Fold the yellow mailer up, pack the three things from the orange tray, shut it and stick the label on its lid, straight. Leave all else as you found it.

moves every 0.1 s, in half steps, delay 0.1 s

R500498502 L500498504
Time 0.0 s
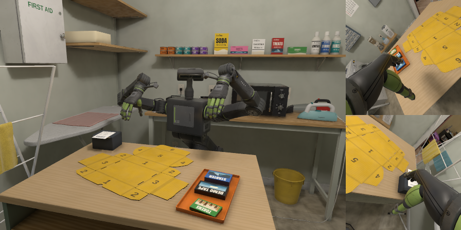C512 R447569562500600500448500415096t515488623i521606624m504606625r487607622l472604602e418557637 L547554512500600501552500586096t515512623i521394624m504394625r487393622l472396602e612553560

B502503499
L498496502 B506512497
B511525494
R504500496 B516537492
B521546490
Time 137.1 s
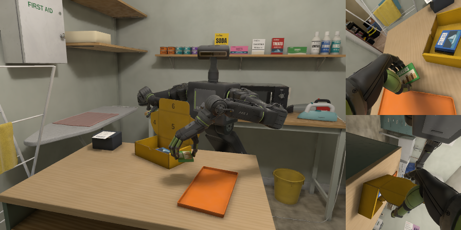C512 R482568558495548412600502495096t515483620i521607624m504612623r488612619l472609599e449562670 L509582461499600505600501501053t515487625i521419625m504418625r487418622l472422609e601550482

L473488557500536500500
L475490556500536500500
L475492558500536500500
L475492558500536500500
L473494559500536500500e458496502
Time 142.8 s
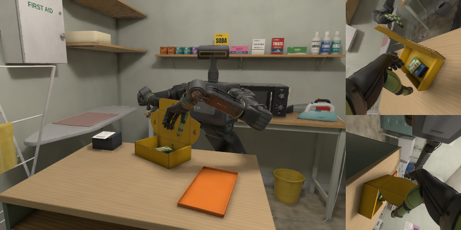C512 R482568558495548412600502495096t515483620i521607624m504612623r488612619l472609599e449562670 L508564489464593490537505407072t515497625i521410625m504410625r488410621l473412609e597551482

L593446486488510529500
L591448488490512529500e600490517
L586456495490512529500e601488525
L577468505489512531500e605486535
L555498527489512531500e602490543
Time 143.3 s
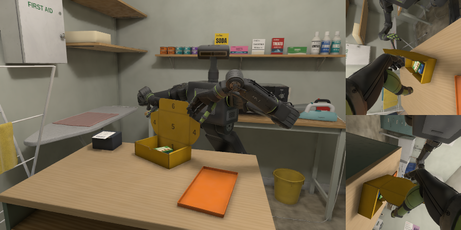C512 R482568558495548412600502495096t515483620i521607624m504612623r488612619l472609599e449562670 L531551487438577486526503403072t515497625i521410625m504410625r488410621l473412609e625549488

L532526547489510531500
L512552563489510531500
L498566572489512531500
L493572577490512529500
L492568571490510527500
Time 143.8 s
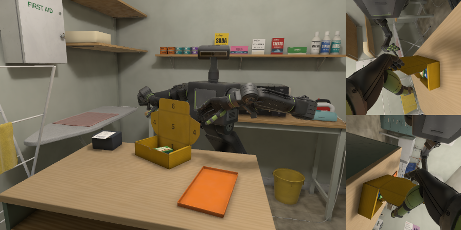C512 R482568558495548412600502495096t515483620i521607624m504612623r488612619l472609599e449562670 L533564504417554487515499401072t515497625i521410625m504410625r488410621l473412609e647542501

L494542545
L497514514499502506500
hold
hold
L500498502
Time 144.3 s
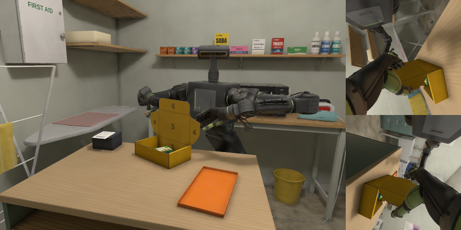C512 R482568558495548412600502495096t515483620i521607624m504612623r488612619l472609599e449562670 L533570509413547487513498401072t515497625i521410625m504410625r488410621l473412609e649540502

hold
Lt502501501i500506500m500505500r499505500l498498500
Lt503507500
Lt504511499i500506500m500505500r500505500
Lt503513498i500504500m500505500r500504500l499498499
Lt501511498i500504501r500504500
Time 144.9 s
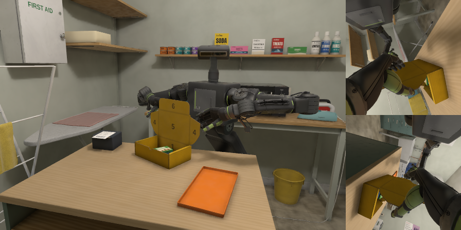C512 R482568558495548412600502495096t515483620i521607624m504612623r488612619l472609599e449562670 L533570509413547487513498401075t519507624i521417625m504416625r487416621l471410609e649540502

Lt500510498m500503500
Lt499510497i500502500m500502500r500502500l500501500
Lt499512495
Lt499510495l500502500
Lt499508496l500502500
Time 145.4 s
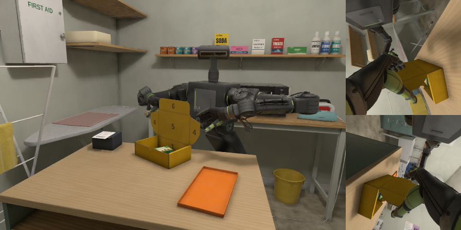C512 R482568558495548412600502495096t515483620i521607624m504612623r488612619l472609599e449562670 L533570509413547487513498401089t518524619i521420625m504420626r487419621l471410608e649540502

Ll500503501
Lt500505497l501504501
Lt500505497
Ll501501500
Ll500501500
L498500502
hold
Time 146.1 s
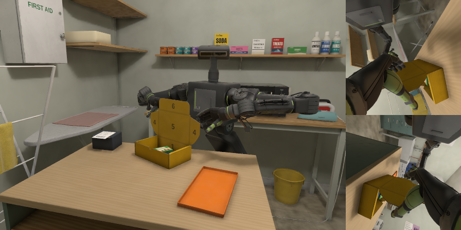C512 R482568558495548412600502495096t515483620i521607624m504612623r488612619l472609599e449562670 L533570509413547487513498401095t517530615i521420625m504420626r487419621l472415609e649540502

hold
hold
Rt502493498i501503499m500493501r499493502l499496503
Rt503493497i501497501r498493502l498495504
Rt502493497i501496501m500493501r499493502l498495504
Rt501493497i500493502m500493501r500493502l498494503
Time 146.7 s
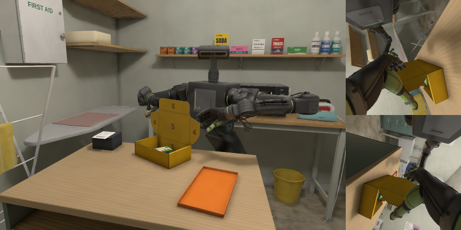C512 R482568558495548412600502495096t518476618i522604625m504604624r486605621l470604603e449562670 L532570509413547487513498401095t517530615i521420625m504420626r487419621l472416609e648540502

Rt500496498i500493502m500493501r500493501l499494503
Rt500496498i500493502m500493501r500493501l500495503
Rt499494496i500493501m500493500r500493501
Ri500496501m500493500r500493501
Ri499497500m500493500r501493501l500498501
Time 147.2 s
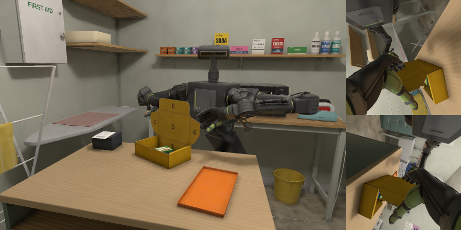C512 R482568558495548412600502495096t517469614i522595627m504593625r487593623l469597606e449562670 L532570509413547487513498401095t517530615i521420625m504420626r487419621l472416609e648540502

Ri499497500m500494500r501493500l500497501
Ri500498500m500495500r501493500
Ri500497500m500495500
R502498500t501500500i500497500m500496500r500496500l501497501 L498498502
R511498487t502499500m500496501r500497499l501496501 L487496511
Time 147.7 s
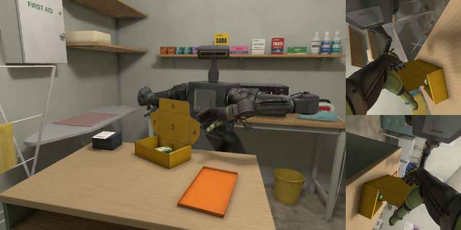C512 R482568557494548412600502495096t517469614i521590627m504585625r488585623l470592608e449562670 L532570510413548487513498401095t518530615i521420625m504420626r487419621l472416609e648540502

R522498476i500497500m500496501 L474494520500502500500
R523500470t500499500i500497500m500496501r500498499 L468494521500502498500
R519500470502500498500t498498499m500497500r500498499l501497500 L469494517502502498500
R510498475504500496500i500498500 L475494510504502498500
R500496482504500496500i500498500r500499500l501497501 L480496502504502496500
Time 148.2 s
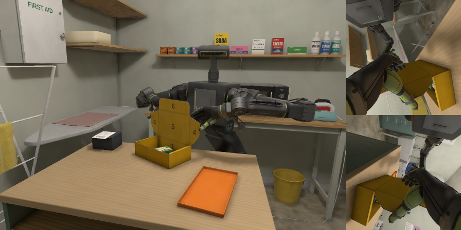C512 R486568550495549413600501495096t519472616i521587627m504581626r488581621l471587609e446565660 L525569514413549489512499401096t519531614i521420625m504420626r487419621l472416609e641548496

R496498482504496496500t497496497l501496501 L482498496504504496500t498500500
R494500480504492498500t495497498 L479500494504508498500
R490500475500488500500t496498499i500499500l500499500 L473500490502512500500t496498501
R489498471498484500500t497500500l500500499 L469500491498516502500t495497502
R495498466496482500500t495500500 L465500495498520502500t495496502
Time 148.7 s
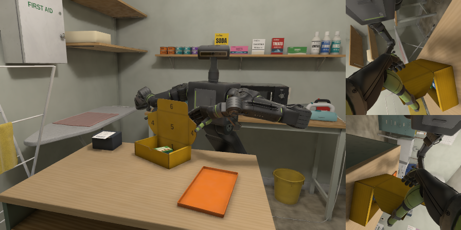C512 R484568543503550414600500503096t520468613i521585627m504580626r488581622l472584609e445567652 L518569510414550497504500400096t519531614i521420625m504420626r487419621l472416609e632555492

R499500464496480500500t495500500l500499500 L464500499500522502500t498496502
R505500465498478496500t495501500 L464500505504522502500t499497502
R509498467499478492500e501508446 L464498507506520501500t502497502e440522483
R507498467501482488500 L464498507512516499500t501497502
R503498466503488484500t501501501 L464498505518512496500t496497501r501501501
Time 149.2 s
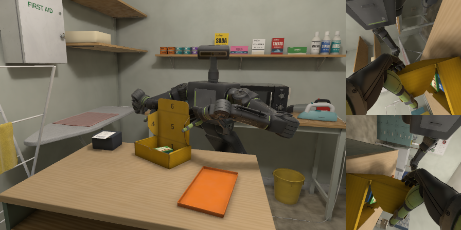C512 R485568535519549415598494519096t517468613i521585627m504580626r488581622l472583609e445570638 L509569511414549513488505401093t519528616i521420625m504420626r487419621l472416609e617562487

R497498468508496479500t502501501 L467502495523506492500
R487500471516500475500t501502502 L471502486527500488500t494498501r501502501
R482504473520504472500t497503502 L474504482529496483500t496498501
R482508477520506472500t496503502 L476508480529494481500t496498501r499502500
R482512479520506472500t494500500r499499500 L476510482529494481500t496503498r498501499
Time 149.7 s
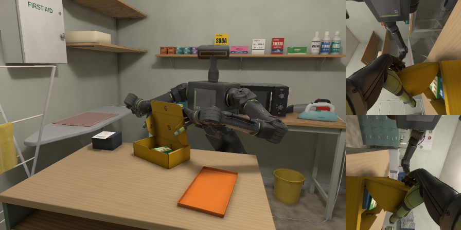C512 R482570526532555423593466515093t514475617i521585627m504580626r488582622l472583609e447572628 L502571507421555527491534406090t512525617i521420625m504420626r488419622l472416609e605567486

R480514478522506474500t496497497r499498500 L476512482528494479500t496503498r498500499
R480516480522504474500t498496498e506500473 L478514480528494479500t496503498r498499499e470504499
R480518480522506474500t500497498r500497500 L480516480528494479500t496503498
R482520481522506474500t504498499 L480518482526494480500
R483520483522508476500 L483518483524494480500e470522507
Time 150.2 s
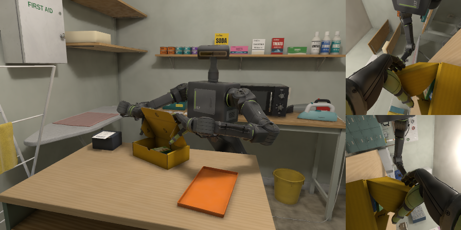C512 R477575521543560433582443502096t512470614i521585627m504580626r487581622l472583609e449574621 L496576502431561539504557418089t507523618i521420625m504420626r486417621l472416609e597569486

R483516489523514486500 L491514485514486479500e490514505
R486512497524520498500 L497510488502480478500t499505497r502503501e514494499
R488508503525524506500 L503506492496476476500r502502501
R490508505525524508500 L503508494494476476500t500505497m500501499r502502501
R492508503523524508500t495500500r501498500 L499510494492476475500t500504497r502503500
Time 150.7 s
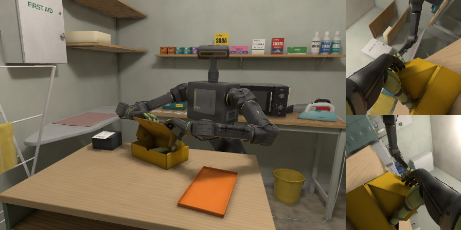C512 R473579520531575441580446473096t514469614i521585627m504581626r487582622l472583609e447570624 L496579498439574527532554422094t507528615i521420625m504419625r488418622l472416609e599568485

R494512499525524508500r501497499 L497512494492476475500r501503500
R494512499525522508500t495500499r501497499 L498512496494478474500t500501499r500503499
R496510498523520508500m499498499r501498499 L498510496494480476500m499502500r498501499
R498504500514514505500m499497499r500501500e492472503 L500506498497486486500m499502501r498500499
Rt501499500m499495499 L500500500r498498500
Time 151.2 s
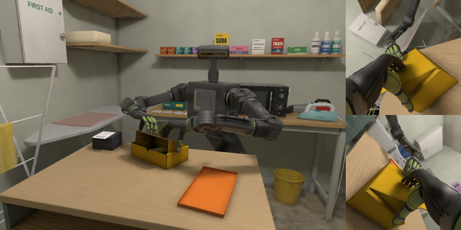C512 R471582520518586452576457451096t509470614i521585627m504581625r488579621l472583609e444563626 L496583496450586514553543427096t507530613i521420625m504419625r487421621l472416609e602562484

Rt503499500m500495499r499502501 Lr500499500
R500500502t501499500m501496500 Lm500503500
R500496504t504517508i500515499m501523501r500519500l500514497 Lm500504499
R501480510502502502500t504512506i500528494m501539495r500529497l500524491 Lm501504499
R501462514504506504500t504500500i500533488m500546487r500536490l498532482
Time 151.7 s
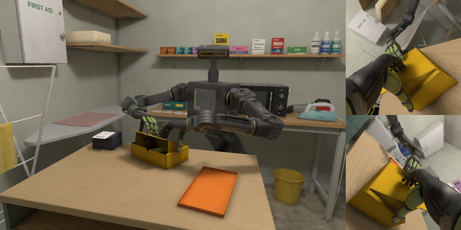C512 R471581520517586452576458450096t513482620i521599626m504599626r488597622l472597606e444561627 L495583496450586514553543427095t507530613i521420625m504420625r487420621l472416609e602562484

R499452512508516505500t502489493m500525488r500524490l500522484
R497450506513524507500i500512492m500509494r500514493
R494454499515530509500r500506497 Lm500502499
R492462495517532511500l499503497 Lm500501499
R491470489517530511500t500500499e499434486 Lm499499500e498502500
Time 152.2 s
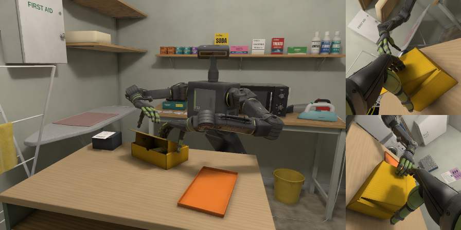C512 R468569521498593463563472428096t515471613i521622614m504623615r487623611l472617593e442547628 L496583496450586514553543427095t507530613i521420625m504421624r487420621l472416609e602562484

R493478485517530509500 Lm499498501
R492484479515532509500
R494490476515532511500
R494494474517532511500 Lm500499501
R494498472517532511500
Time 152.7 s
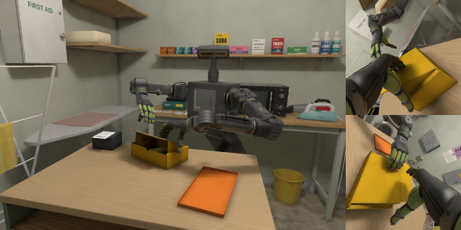C512 R466566515481596481540490409096t515471613i521622614m504623615r487623611l472617592e444533620 L496583496450586514553543427096t507530613i521420625m504419626r487420621l472416609e602562484

R492502473515532509500
R492508475513530509500 Lm501501499
R494518480508522505500 Lm501502499
R497524488504516502500e510498479
R498516496e505498490 L500498504m501503499
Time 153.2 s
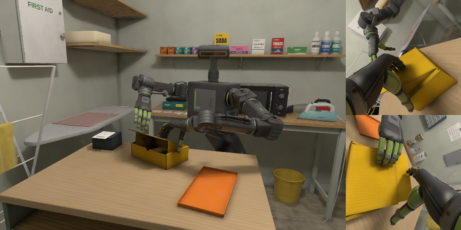C512 R464570510474596495520500402096t515471613i521622614m504623615r487623611l471618592e449528609 L496583496450586514553543427096t507530613i521420625m505419625r487420621l472416609e602562484

Lm500503499
Lm499502500
R500500504 Lm499499501
R500502502 L502496502m499498501l501501500
R500510500502506496500 L517484507498502498500m499496502
R498520496505510492500 L533472515498506500500m499498501
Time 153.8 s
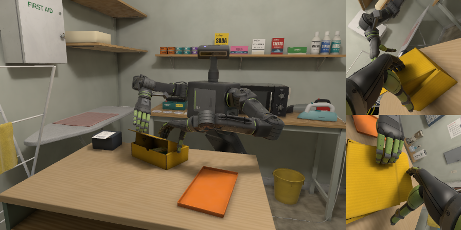C512 R463572509475597495518500402096t515471613i521622614m504623615r487623611l471618592e449528608 L497582496451586514553542427095t507530613i521420625m504419626r487420621l472416609e603561484

R497526494505512490500 L545472538496512502500m500499500l500501500
R497528494505512490500m499499500 L550480562492518505500m501501499e543488504
R497526494505512490500m499499500 L551482574492520505500m501501499e541486505
R498526496503512490500 L551482576492522505500e535488505
R500526498501510492500 L551484576492522505500
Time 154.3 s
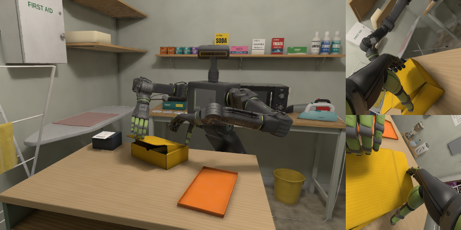C512 R463579507483599501509503400096t515471613i521622614m504623614r487623611l471618591e450532605 L509576509450585516541540418096t507530613i521420625m504419625r487420621l472417609e614558485

R500526498499510492500m499499501 L543488577494520505500
R502526500499510492500 L510508573496514504500
R502528500499510492500 L474528569498508502500
R500528500499510494500 L451538562
R500528498501510494500m500498501 L445540559e437522493
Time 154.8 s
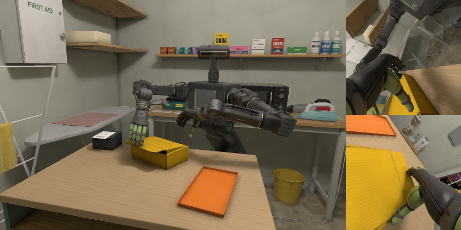C512 R464586506491600502499502400096t515471613i521622614m504623615r487623611l471618591e450537604 L512579529449584519529537412095t507530613i521420625m504419625r487420621l472417609e610561485

R504524500503512492500 L446536551
R506520499505514494500 L451528540
R508516501509514493500 L457518532
R510512501513514493500 L458510524
R510514501517516492500i500499501 L460508520
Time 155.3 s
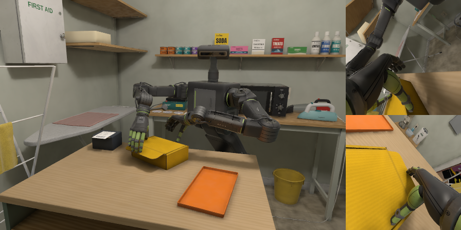C512 R465592505498600507488507401096t515471613i521622613m504623615r487623611l471618591e452538600 L498587540450584519529538412095t507530613i521420625m504419625r487420621l472417609e595566485

R510516501517514492500t501504502i500496502m500497501 L463508517
R506512501512510495500t501508505i500494503m500496502 L477504512
R504510504e507496489 L490500505t498498502
Rt502509505i500494503m500497501 Lt497496502
hold
